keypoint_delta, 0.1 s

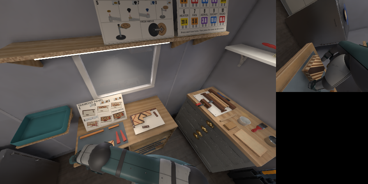R -473 905 167, -11 89 44, -94 5 -33, 42, tips 15 8 125, 15 85 125, 6 43 74. Base. Camera 942, 0 70 71, 100 0 0

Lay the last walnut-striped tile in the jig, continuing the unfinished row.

R500507500494501498504500502t500503500i500495500m500500500
